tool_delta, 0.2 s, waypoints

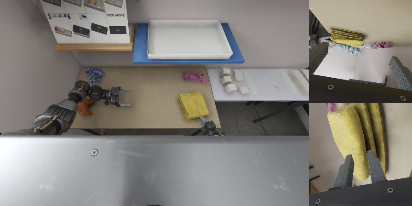R 324 784 260, -21 44 87, 10 90 -43, 26. L -179 725 393, 88 47 9, -10 0 99, 110. Base. Head 0 64. Camera 1616, 0 90 44, 100 0 0

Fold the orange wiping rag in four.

R500504487500500500500 L500500500 B500500500 E500500
